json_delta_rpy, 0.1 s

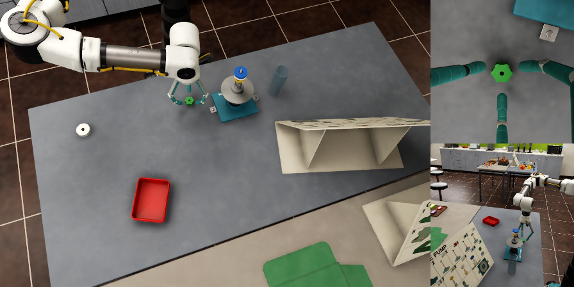R 418 -124 856, 0 0 -100, 92 -39 0, 52, tips 0 -32 199, 28 16 199, -28 16 200. Base. Camera 934 -310 1791, -32 19 -93, 43 90 4

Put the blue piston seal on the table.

{"arm": {"position": {"x": -0.5, "y": 0.6, "z": 23.9}, "grip": 0.32, "thumb": {"thumb_x": 0.0, "thumb_y": -2.6, "thumb_z": 0.0}, "index": {"index_x": 3.0, "index_y": 1.8, "index_z": 0.1}, "middle": {"middle_x": -3.6, "middle_y": 2.7, "middle_z": 0.1}}}
